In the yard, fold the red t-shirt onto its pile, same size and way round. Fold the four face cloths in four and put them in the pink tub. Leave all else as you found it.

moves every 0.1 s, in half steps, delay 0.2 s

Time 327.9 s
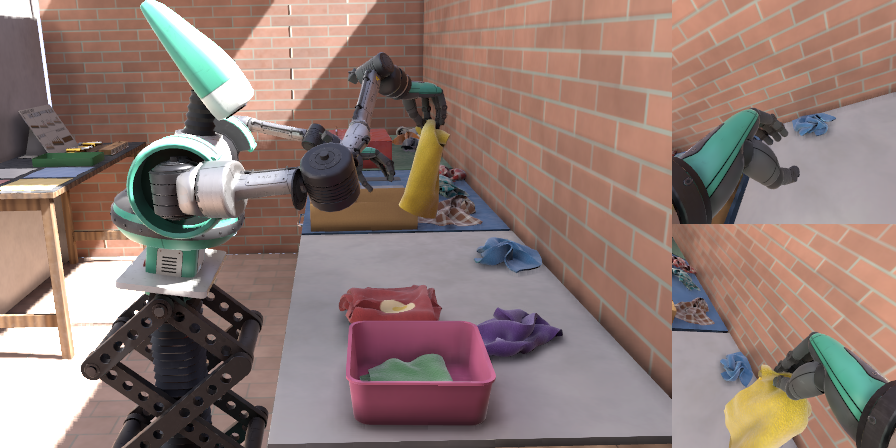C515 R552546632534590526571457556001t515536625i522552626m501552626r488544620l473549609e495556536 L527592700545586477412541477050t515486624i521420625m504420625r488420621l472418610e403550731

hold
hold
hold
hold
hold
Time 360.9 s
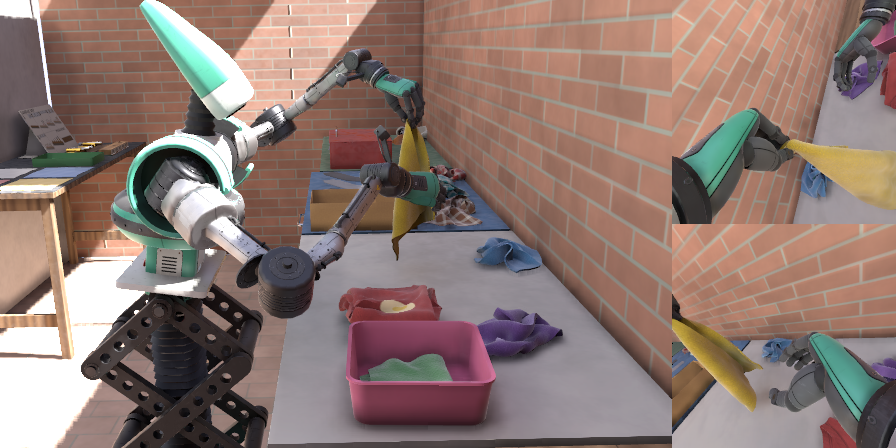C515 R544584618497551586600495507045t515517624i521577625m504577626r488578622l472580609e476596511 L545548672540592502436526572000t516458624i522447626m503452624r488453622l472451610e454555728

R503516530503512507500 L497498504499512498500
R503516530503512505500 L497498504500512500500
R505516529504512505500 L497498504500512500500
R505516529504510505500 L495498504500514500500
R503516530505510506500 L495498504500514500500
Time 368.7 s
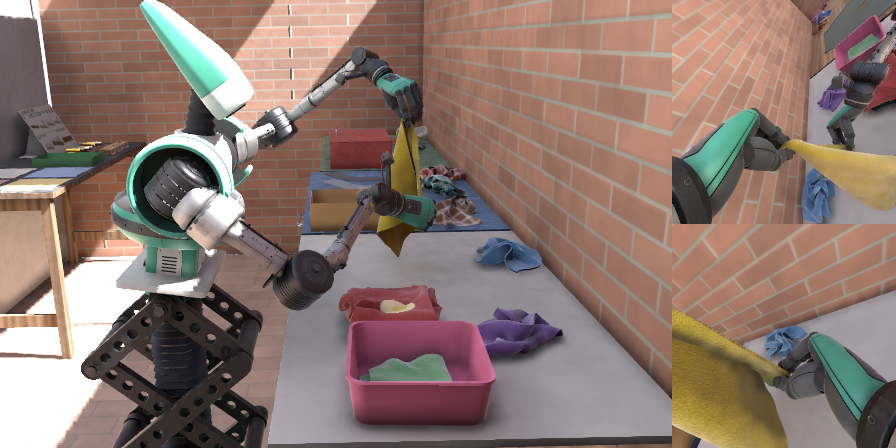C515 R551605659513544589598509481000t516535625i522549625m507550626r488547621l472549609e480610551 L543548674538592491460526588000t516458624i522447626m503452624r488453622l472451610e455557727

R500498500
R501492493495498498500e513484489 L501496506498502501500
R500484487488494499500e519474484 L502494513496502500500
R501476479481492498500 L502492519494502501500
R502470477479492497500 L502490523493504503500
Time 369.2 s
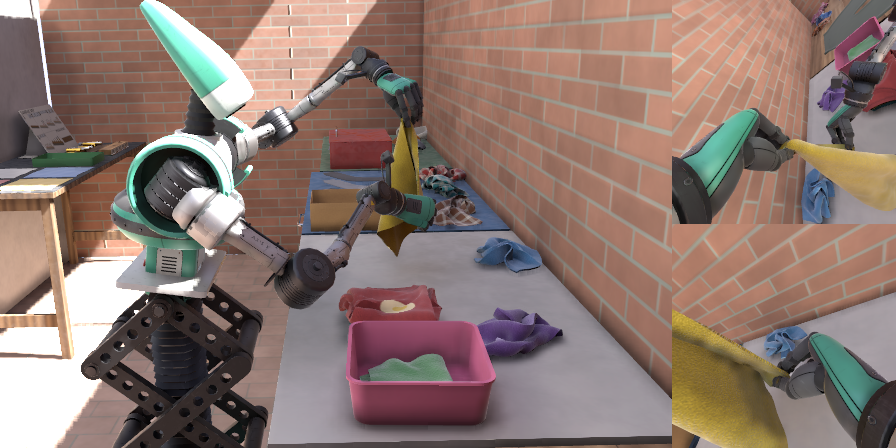C515 R551605658512546588598508482000t516535625i522549625m507549626r488547621l472549609e481609550 L544548675538592490460526588000t516458624i522447626m503452624r488453622l472451610e455557727

R503468474477490498500 L504490527493506503500
R503466474477490498500 L506494526493504503500
R503466474477490498500 L508496525493504503500
R502464477474490497500 L505498524493504503500
R502464477474490497500 L505500524493504503500e502496499
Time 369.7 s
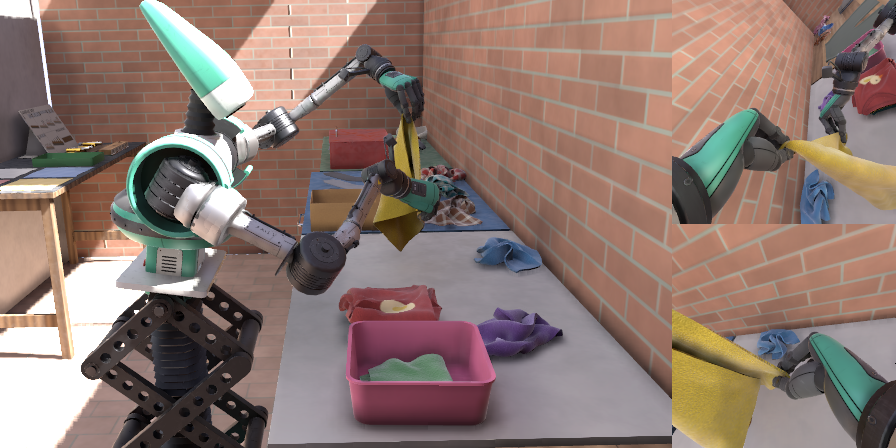C515 R552597652507562578599503489000t516535625i522549625m507549626r488547621l472549609e487599546 L545546681535592483462531587000t516458624i522447626m503452624r488453622l472451610e455557727

R500464478474490497500 L507502523493504503500
R502466477477490498500 L507506523493504503500
R503464479477490498500 L508508521491504504500
R502466481474490497500 L507510519491504504500
R498466483474490497500e515448504 L506510517493506503500
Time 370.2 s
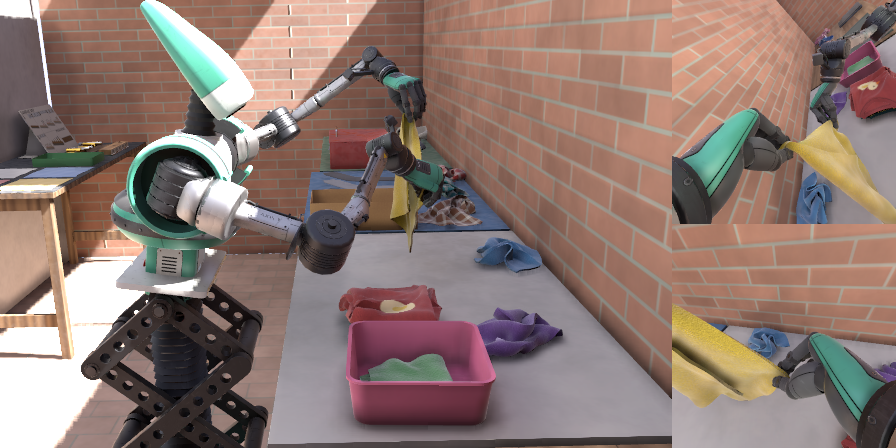C515 R552589645502578563600499497000t516535625i522549625m507549626r488547621l472549609e492589545 L546547687532592475465536586000t516458624i522447626m503452624r488453622l472451610e457557726

R501468484475490499500 L506514517493506503500
R501468484475490499500 L506518517493504503500
R499470485476490496500 L508522516494504505500
R500470487476490496500 L507522514493504503500
R499470489474490497500 L508526512493504503500
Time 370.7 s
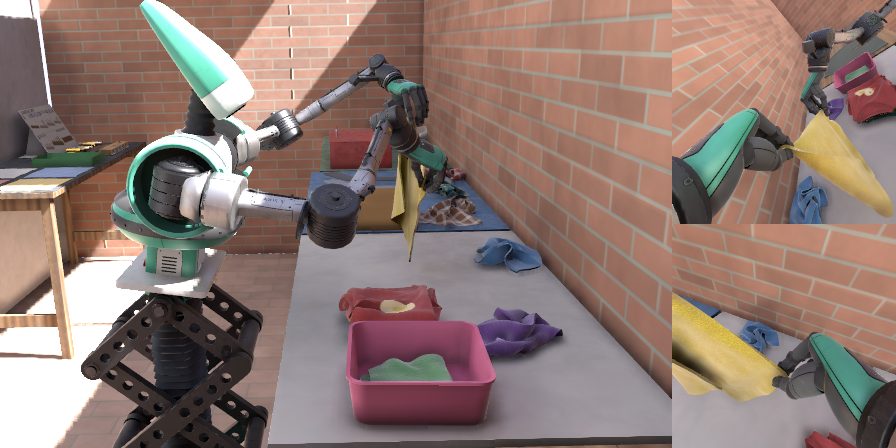C515 R552581640499590544600498507000t517535625i522549625m507549626r488547621l472549609e496576546 L548551691527591467467541585000t516458624i522447626m503452624r488453622l472451610e459558725

R500470491474490497500 L508528512493504503500
R499472494476490496500 L509528509493506503500
R499474494476490496500 L508528507493504503500
R499474494477490498500 L507530505493504503500
R498474496477490498500 L507532505493504503500
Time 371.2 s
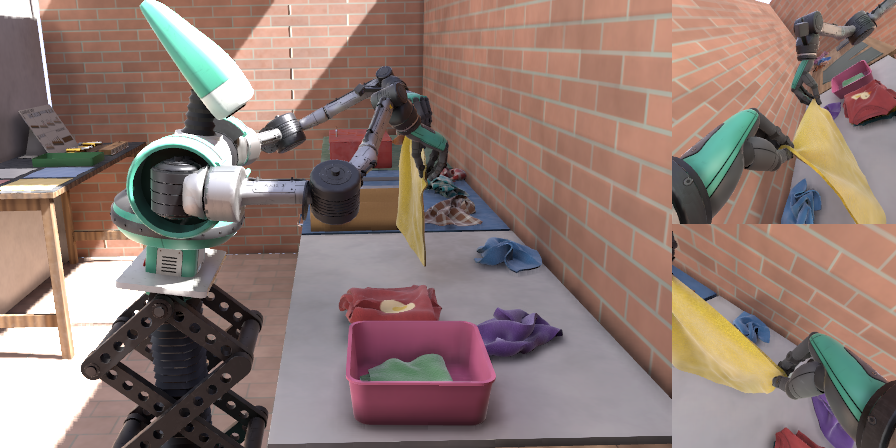C515 R552574637499597523599497516000t517535625i522549625m507549626r488547621l472549609e497566551 L550558693523589460470545584000t516458624i522447626m503452624r488453622l472451610e461561724

R499478498479492497500 L506530504493504503500
R499482498480492496500 L506528504495504503500
R499486498484494499500 L504522503495502503500
R499488498488496499500 L503514501497502504500
L501506502
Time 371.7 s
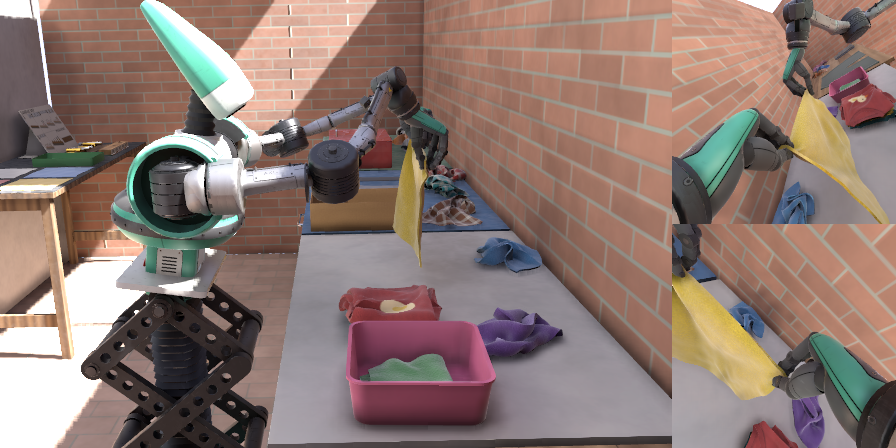C515 R552569636500600504597499525000t517535625i522549625m507549626r488547621l472549609e497558557 L552566694518587454471550582000t516458624i522447626m503452624r488453622l472451610e463564723

L501502502
R501498497500500500500
hold
hold
hold
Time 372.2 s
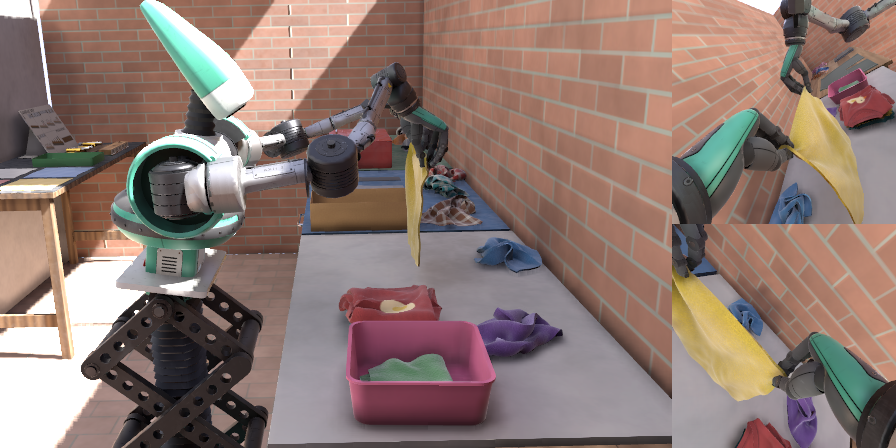C515 R552568635500600500597500526000t517535625i522550625m507549626r488547621l472549609e496555559 L552567694517587453471550581000t516458624i522447626m503452624r488453622l472451610e464565722

hold
hold
hold
R499500498
hold
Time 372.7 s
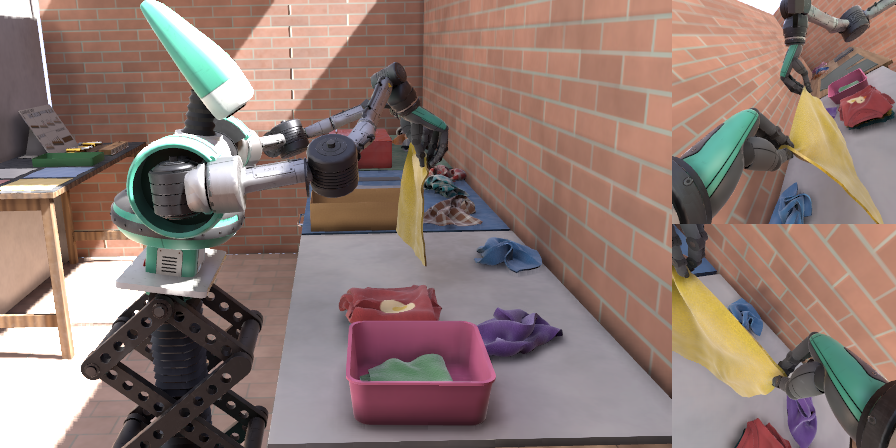C515 R552567635500600500597500526000t517535625i522550625m507549626r488547621l472549609e496555559 L552567694517587453471550581000t516458624i522447626m503452624r488453622l472451610e464565722

hold
hold
hold
hold
hold
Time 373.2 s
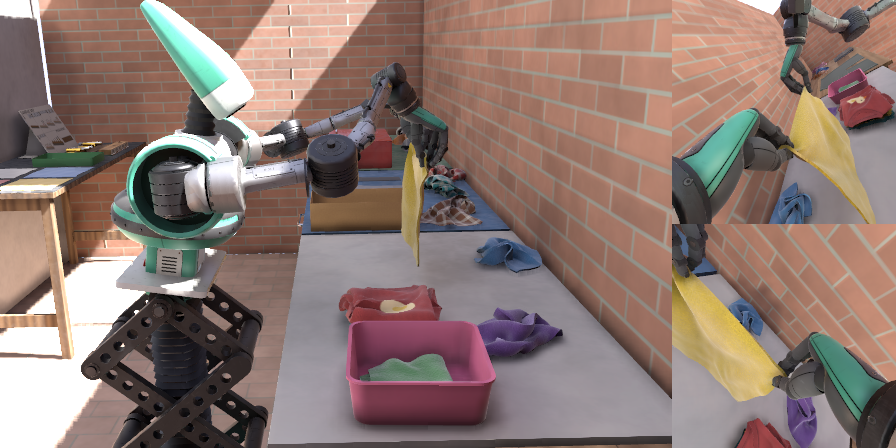C515 R552568636500600500597500526000t517535625i522550625m507549626r488547621l472549609e496555559 L552567694517587453471550581000t516458624i522447626m503452624r488453622l472451610e464565722

hold
hold
hold
hold
hold
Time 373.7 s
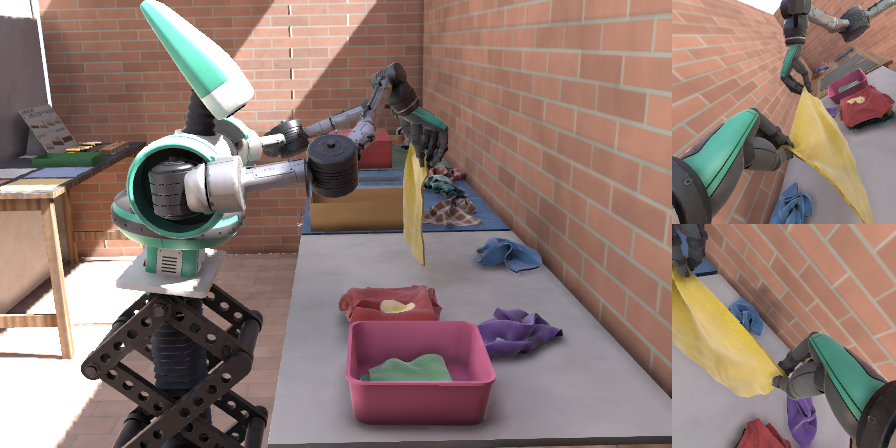C515 R552568635500600500597500526000t517535625i522550625m507549626r488547621l472549609e496555559 L552567694517587453471550581000t516458624i522447626m503452624r488453622l472451610e464565722

hold
hold
hold
hold
hold
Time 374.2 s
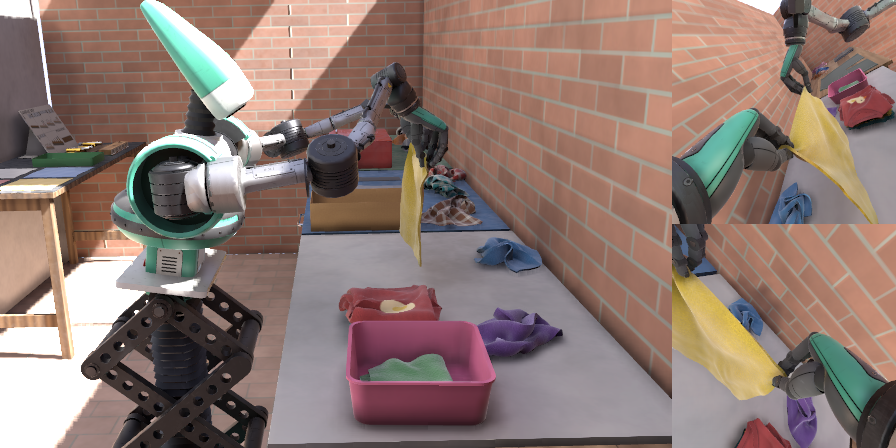C515 R552568635500600500597500526000t517535625i522550625m507549626r488547621l472549609e496555559 L552567694517587453471550581000t516458624i522447626m503452624r488453622l472451610e464565722

R499512498 L496512502
R496524497 L496524502503498501500
R492536497 L492536502505496502500e476506514
R488544499 L489542501505496502500e470504517
R486546498 L483546502505496502500
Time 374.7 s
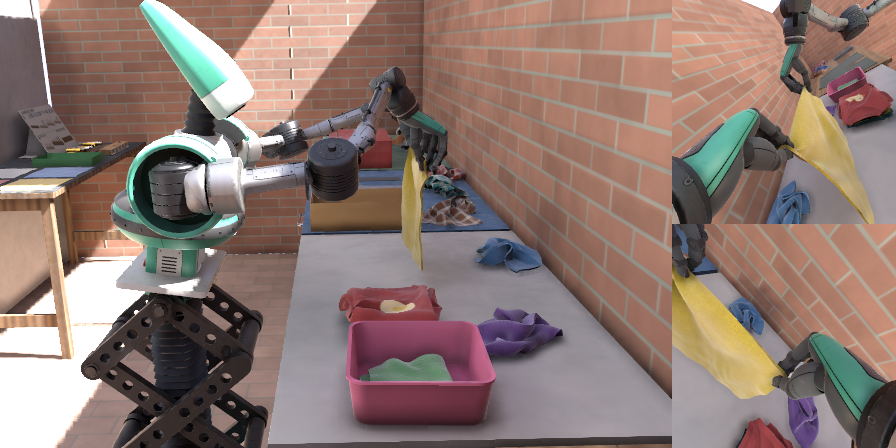C515 R552571635500600500597500526000t517535625i522550625m507549626r488547621l472549609e496557558 L552571694517587454470549582000t516458624i522447626m503452624r488453622l472451610e463566723

R481546498 L479546502508494503500
R472544498502500499500 L472542502508494503500
R465542497e500524473 L467538501508496503500
R461538497501500497500 L462536500505496502500
R459536498501500497500 L459536502505494502500
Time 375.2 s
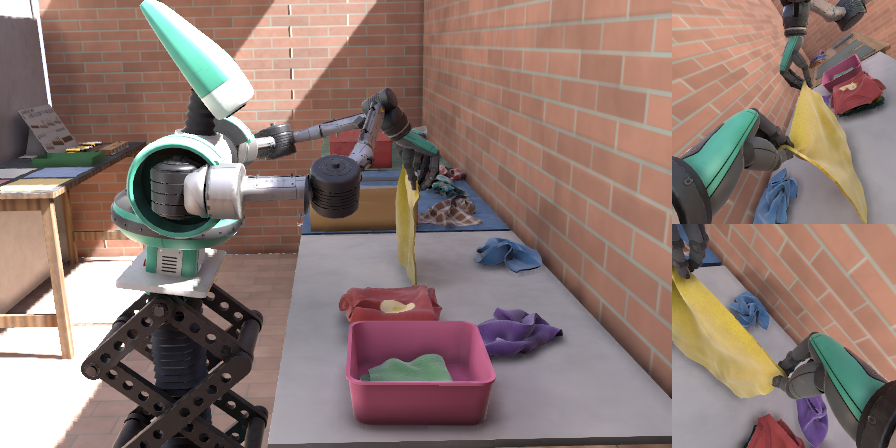C515 R547583636501600500597499526000t517535625i522550625m507549626r488547621l472549609e497564554 L547583694517590459466544583000t516458624i522447626m503452625r488453622l472451610e454568728

R459536498 L457536503505494502500
R461536497501500497500 L459534502506496504500
R459536498 L461534501506496504500
R459536498501500497500 L461534501505494502500
R459536498503500496500 L459534502505494502500
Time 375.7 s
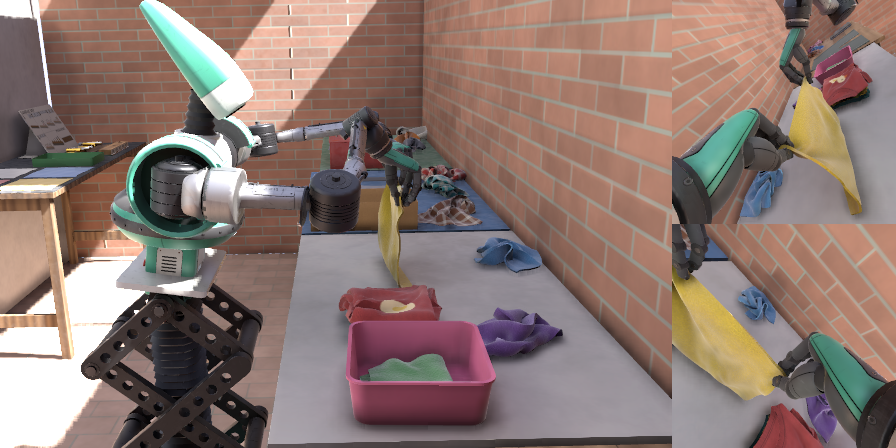C515 R537592635503600500596497526000t517535625i522550626m507549626r488547621l472549609e497570549 L537592694516592464462539584000t516458624i522447626m503452625r488453622l472451610e442567732

R459536498 L457534503504494503500
R457534499502500499500 L459534502504494503500
R459534498502500499500 L459536502505496502500
R458536496501500497500e497516488 L459536502505496502500
R458536496501500497500 L459534502505494502500
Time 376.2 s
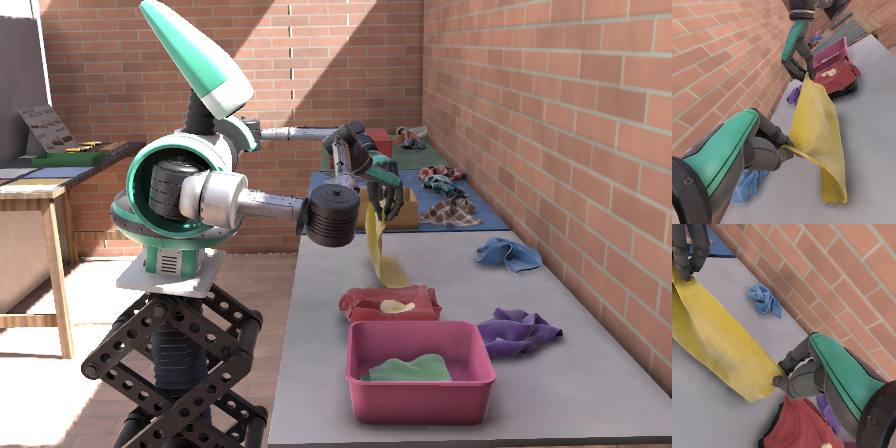C515 R526601636506600501596494526000t517535625i522550626m507549626r488547621l472549609e496576546 L527601694516593468457536583000t516458624i522447626m503452625r488453622l472451610e430563735

R461532497 L462530503t504463479
R466526499502500499500 L466526503504496503500m502509495
R475520499 L475520503
R481516498 L481514502503498501500
R488510497 L490508503503498501500
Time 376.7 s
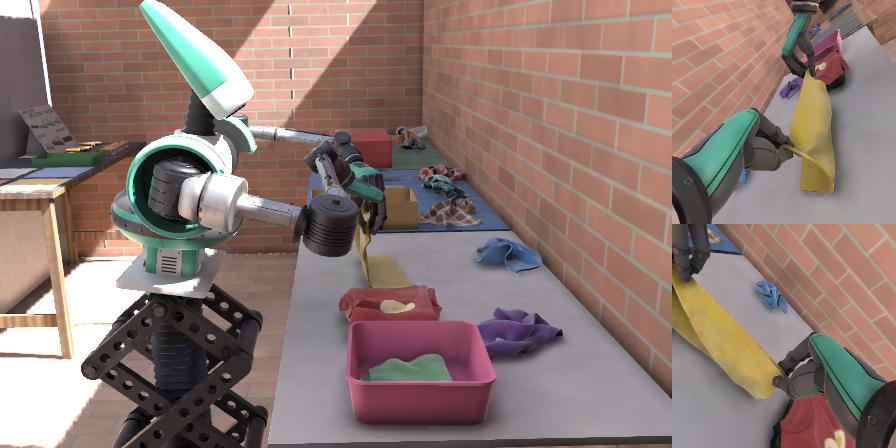C515 R517609636508600502596492526000t517535625i522550626m507549626r488547621l472549609e495580544 L517609694516595472454532583000t517457624i522447626m505451625r488453622l472451610e420559735

hold
hold
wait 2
R489504496502498499500 L482506500503496501500
R479508493502494499500 L464510495505492502500
R475512490500490500500 L454514493505490502500
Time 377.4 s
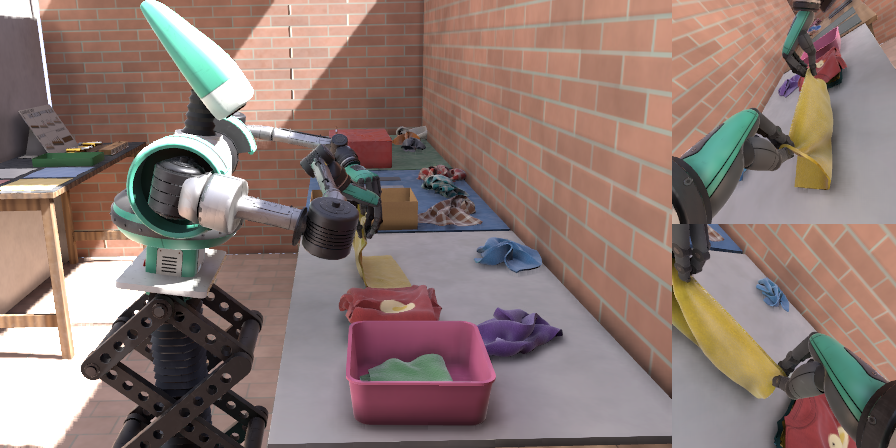C515 R515611635508600502596492526000t517535625i522550626m507549626r488547621l472549609e494582544 L516611694516595473453531582000t517457624i523446627m507451625r488453622l472451610e418557734

R478516491500490500500 L459516493504492503500
R486518494500492500500 L470520497
R496520495501494502500 L485522501
R516520497499496507500 L508522503496502497500
R533522499496498511500 L529520504493508495500
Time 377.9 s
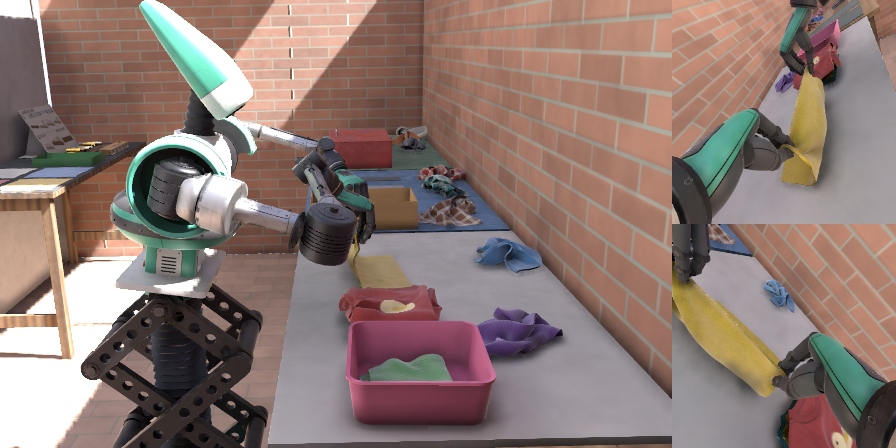C515 R510614634509600502594491533000t517535625i522550626m507549626r488547621l472549609e493584541 L507615692515596476448528580000t517457624i523446627m507451625r488453622l472451610e410552733

R545522500495500513500e501496502 L541522507490512494500
R546524502496500515500 L546522509490512494500
R546524502496500515500 L542524509490512494500
R541528502496500515500 L539528508490514494500
R538530501495500513500 L537530507489514492500
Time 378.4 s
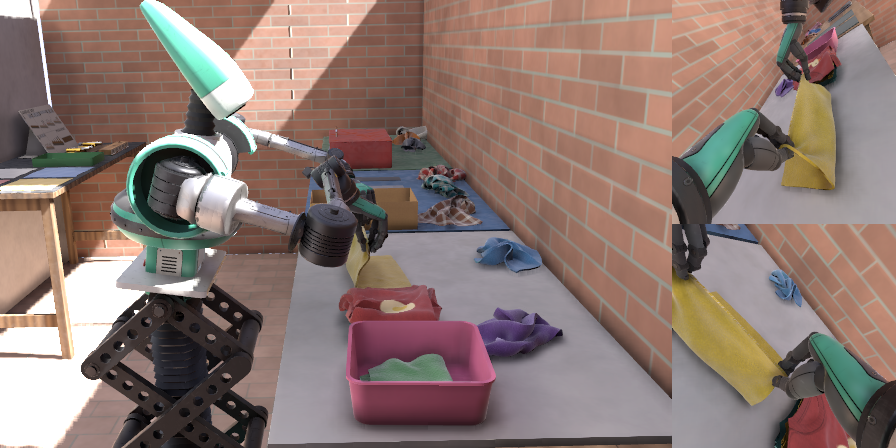C515 R518620634499600499594501534000t517535625i522550626m507549626r488547621l472549609e493584541 L514620692517593469455536582000t517457624i523446627m507451625r488453622l472451610e418558735

R535534503495500513500 L535532508490512494500
R533534504495500513500 L530534507489510496500
R530536503495500513500 L528534507489510496500
R528538502497500512500 L525536506491508495500
R525542501497500512500 L525538506493508495500
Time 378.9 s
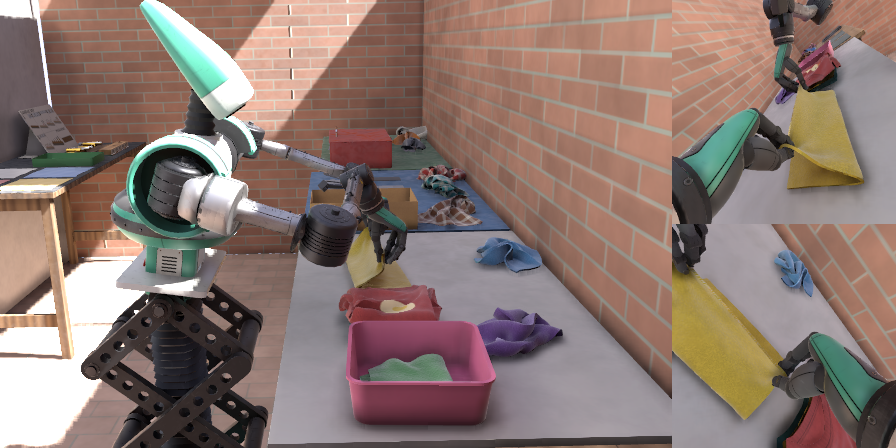C515 R527628635487599494593515534000t517535625i522550626m507549626r488547621l472549609e493586546 L523628693517589458466546582000t517457624i523446627m507451625r488453622l472451610e432567734

R521540501496502511500 L521536506494508496500
R516534501497502508500 L518534505495506498500
R512528501499500507500 L511526504495504498500
R509522500 L507518501
R504512498501500502500 L503510501499502498500
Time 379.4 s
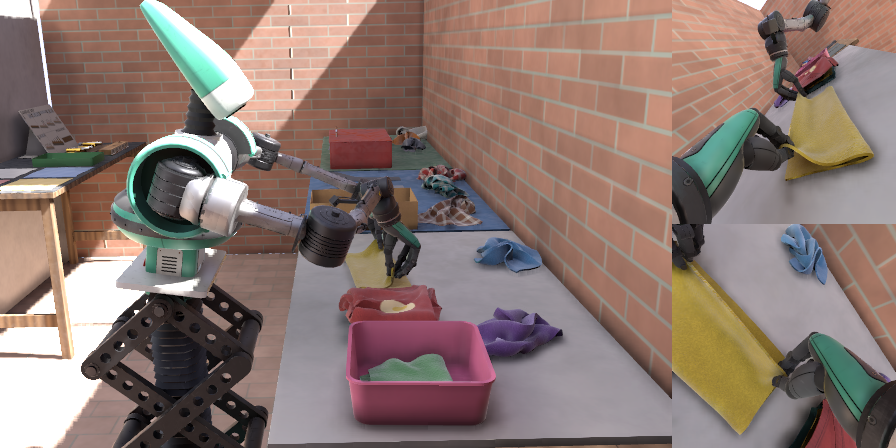C515 R533637636476597491591525533000t517535625i522550626m507549626r488547621l472549609e493588552 L529637694517585450473553580000t517457624i523446627m507451625r488453622l472451610e442576731

hold
L499500503500500500500
hold
hold
R500500500t503540479 L501496502503500501500t503464480
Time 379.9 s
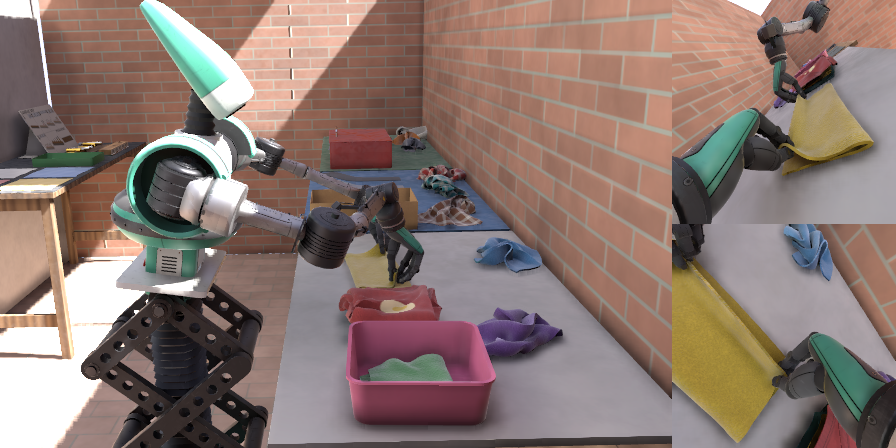C515 R534640636474596491590527533000t517535625i522550625m507549626r488547621l472549609e492589553 L530640694517584448475555580000t517457624i523446627m507451625r488453622l472451610e445578730

R502498499t501529487i498487494m498496496r499505501l499505501 L503494501505500502500t501475488i497517493m498504497r499494501l499495500e496504500
R504496498t499507496i499505499m498508499r499511501l498515501 L503490505507498501500t499499497i498499498m498491499r499487501l499487501e490502503
R504496498t498490499i498517500m498515500r499521501l498520501 L503492507508496503500t498517500i499487500m498485500r500479500l500480500
Rt498486500i496519500m498518501r500516500l500514500 L503492505t497520500i497485498m499486500l501485500
Rt498484501i497517499m498515501r501511499l501506499 Lt498520501i497486498m499483501r501490499l501493499
